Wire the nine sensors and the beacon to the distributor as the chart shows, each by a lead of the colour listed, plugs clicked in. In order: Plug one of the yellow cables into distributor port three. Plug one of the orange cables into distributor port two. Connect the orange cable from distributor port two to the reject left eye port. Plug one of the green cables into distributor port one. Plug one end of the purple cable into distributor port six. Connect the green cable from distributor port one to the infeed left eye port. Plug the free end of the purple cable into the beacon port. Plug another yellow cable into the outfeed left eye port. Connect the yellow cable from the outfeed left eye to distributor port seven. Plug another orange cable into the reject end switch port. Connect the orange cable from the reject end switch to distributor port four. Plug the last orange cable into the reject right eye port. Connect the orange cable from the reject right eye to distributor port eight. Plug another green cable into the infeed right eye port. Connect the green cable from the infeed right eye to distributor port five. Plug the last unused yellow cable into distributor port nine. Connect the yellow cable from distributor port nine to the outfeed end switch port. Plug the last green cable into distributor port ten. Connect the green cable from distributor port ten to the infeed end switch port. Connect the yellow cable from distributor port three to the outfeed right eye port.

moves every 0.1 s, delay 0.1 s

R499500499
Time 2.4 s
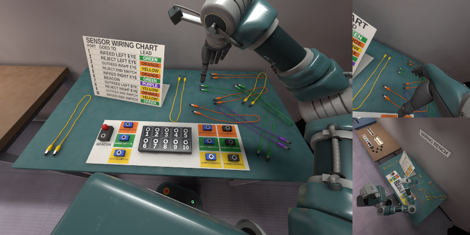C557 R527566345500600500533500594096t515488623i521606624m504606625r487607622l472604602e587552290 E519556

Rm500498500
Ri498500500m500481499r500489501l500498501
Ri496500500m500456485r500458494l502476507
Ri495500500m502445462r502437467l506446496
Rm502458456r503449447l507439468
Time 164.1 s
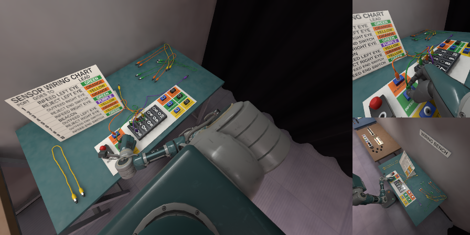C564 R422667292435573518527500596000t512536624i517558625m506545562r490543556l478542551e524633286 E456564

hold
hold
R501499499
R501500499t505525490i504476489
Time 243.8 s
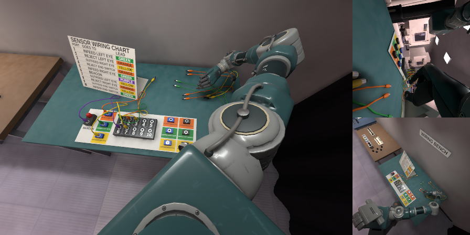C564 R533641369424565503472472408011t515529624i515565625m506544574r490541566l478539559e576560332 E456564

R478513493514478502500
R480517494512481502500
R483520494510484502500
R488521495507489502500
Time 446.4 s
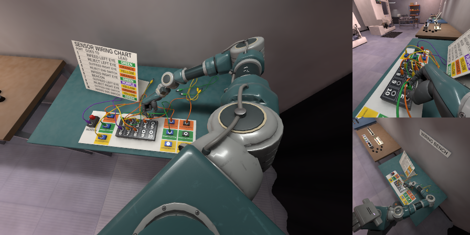C564 R464648322493579439401500512002t513534624i516558625m507545563r490543556l478542551e560570339 E456564

R503510492
R501511495
R500508498
R500504499
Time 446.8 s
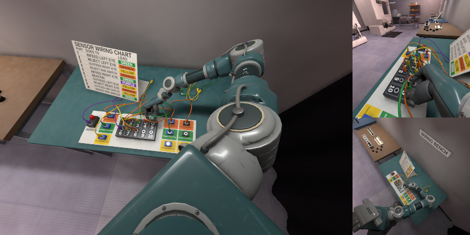C564 R465652320493579439401500512002t513534624i516558625m507545563r490543556l478542551e561571339 E456564

R500501499
R500500498
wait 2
R500500498
R500501498
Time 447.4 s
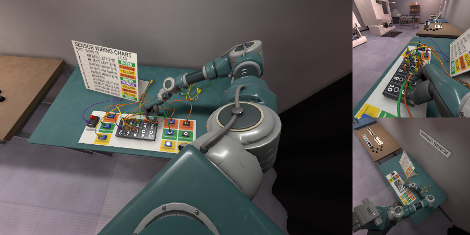C564 R465653320493579439401500512002t513534624i516558625m507545563r490543556l478542551e560572339 E456564

R500502498
R500503498
R500504499
R500505499
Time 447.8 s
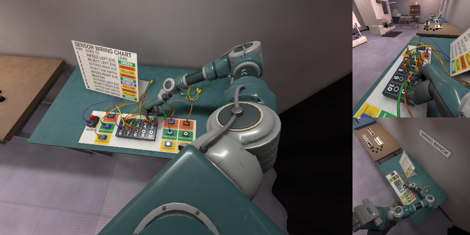C564 R465655320493579439401500512002t513534624i516558625m507545563r490543556l478542551e560573339 E456564

R500503499
hold
hold
R500500500t502513496i502487496
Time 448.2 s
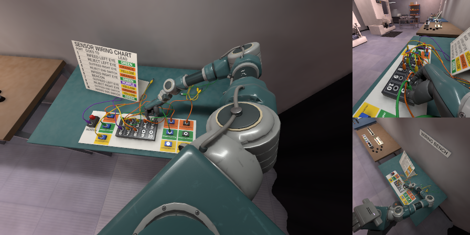C564 R465656320493579439401500512002t514534624i516558625m507545563r490543556l478542551e560574339 E456564

Rt503515495i503486495
R499502500
R499504499i502485494
R500505498t502517495i501484494
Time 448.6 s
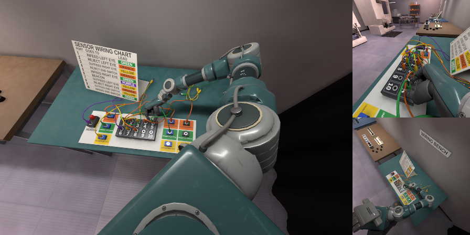C564 R465656321493579439401500512002t515534624i517558625m507545563r490543556l478542551e559574339 E456564

R501506498t502520493i502481492
R501507499t503523491i504478490
R502508499t503526489i505475488
R502508498t503529487i506472486
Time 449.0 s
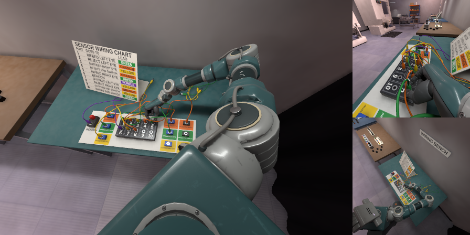C564 R465658321492579439401499512002t516534624i517558625m507545563r490543556l478542551e559575339 E456564

R502508498t503532485i505469484
Rt503532485
R502505497i506470484
hold
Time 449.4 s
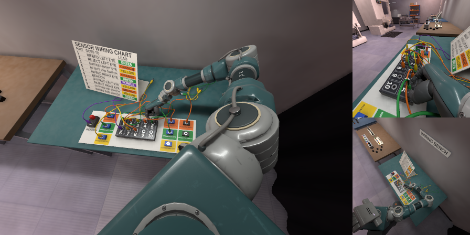C564 R465659321492579439401499512001t516535624i516558625m507545563r490543556l478542551e559576339 E456564

hold
R501503497
R501501497
R501499497
R500498497
R500497498
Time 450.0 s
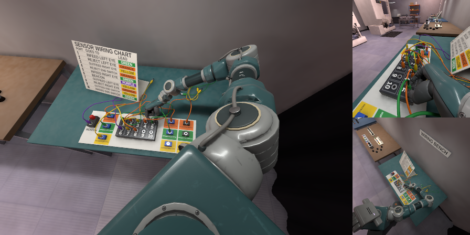C564 R465658321492579439401499512001t516535624i516558625m507545563r490543556l478542551e559575338 E456564

R500496498t503525490i504476489
Rt502519493i503481492
Rt504523491i504478490
Rt505526489i505475488
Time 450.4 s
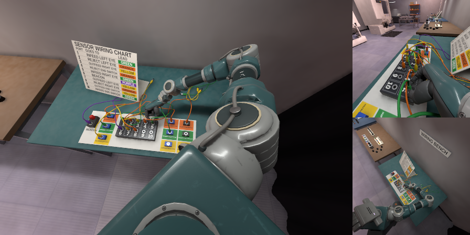C564 R465658320493579439401500512002t515534624i516558625m507545563r490543556l478542551e559575338 E456564

Rt506530487i506472486
Rt506532485i506469484
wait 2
R500499499
R500501499t505525490i504476489
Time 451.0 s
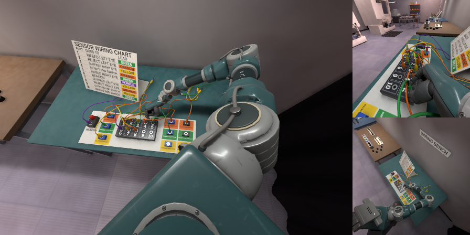C564 R465658320493579439401500512001t515535624i516558625m507545563r490543556l478542551e559575338 E456564

R500500499t501509497i501492497
R500499498t499500500i500501500
Rt500499500i500501500
R500499499t500498500i500502500
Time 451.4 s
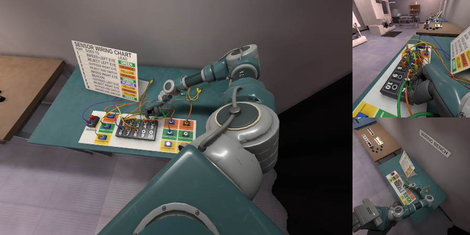C564 R465658321493579439401500512004t514533624i516559625m507545563r490543556l478542551e559575338 E456564

Rt500498500
Rt500495500i499505500m500500502r500499501l500499501
Rt500496500r500499502
Rt501498500m499499507r500498506l501498505
R500498500m499499504r500499504l501499504
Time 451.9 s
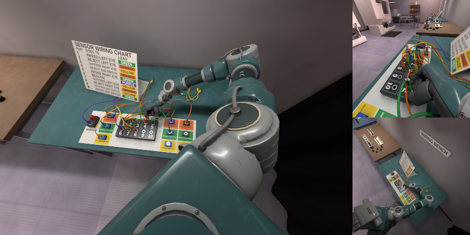C564 R465658321493579439401500512011t514528624i516564625m507545564r490542557l478541551e559575338 E456564

R500488509501500500500m499499507r500499507l501499506e501491502
R499476520502500500500m500500505r500499505
R496466530505502502500m500500505l500499504
R492461537509503504500
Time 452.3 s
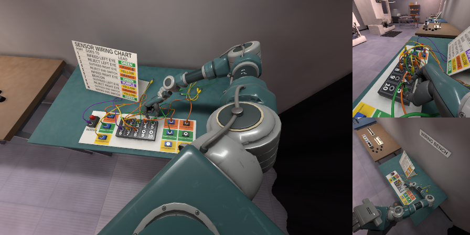C564 R465653326492580440401499512011t515528624i515566626m506543571r490541564l479539558e560572339 E456564

R492459541514505505500r500500501
R495462543518506506500
R507469541522508506500
R520477539525509505500
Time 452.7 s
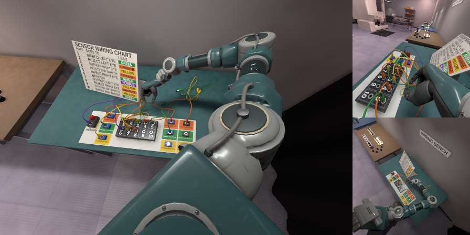C564 R462637344483589458402489517011t515528624i515566626m506543574r490540566l478539560e565564338 E456564

R536487533525509504500
R547496528524508502500
R553502523523507499500
R554506519521506497500
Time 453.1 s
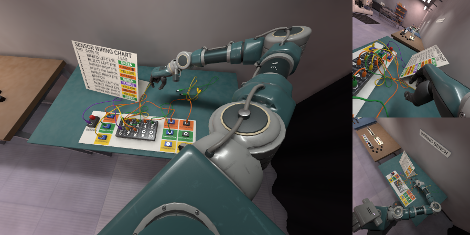C564 R476631362474597495406476524011t515528624i515566626m506543574r490540566l478539560e579557330 E456564

R554509517519505495500
R553512515518505494500
R551513514518503493500
R549513513518502491500
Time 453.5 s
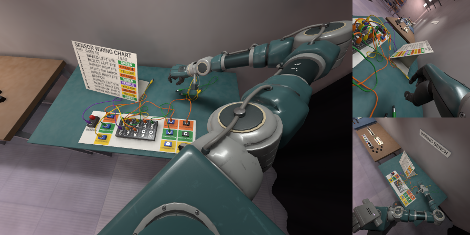C564 R500635372481595526406475524011t515528624i515566626m506543574r490540566l478539560e590549320 E456564

R549516513519500489500
R549519515520499487500
R545523516521497485500
R539527515521495485500
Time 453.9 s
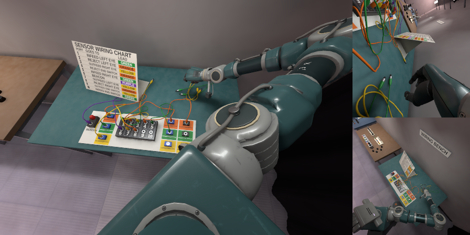C564 R524642380495585552403484518011t515528624i515566626m506543574r490540566l478539560e593545316 E456564

R529531512518495488500
R519534509514496491500
R510531504509498495500
R504525501504499498500
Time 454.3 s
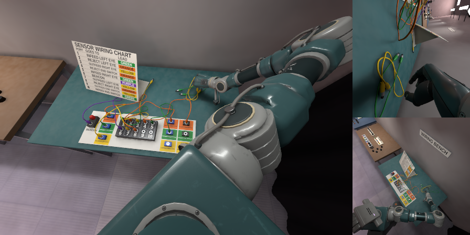C564 R538655387505568573400498508011t515528624i515566626m506543574r490540566l478539560e589550321 E456564

R501514499502500499500
hold
hold
hold
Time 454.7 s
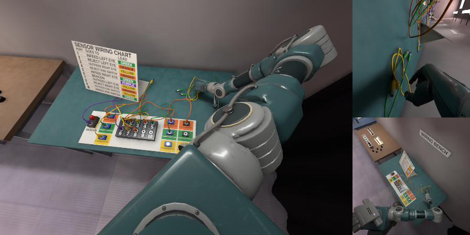C564 R539661387505565576400500507011t515528624i515566626m506543574r490540566l478539560e586555324 E456564

hold
R498506504500501502500
R498512508500501505500
R498516506500501505500
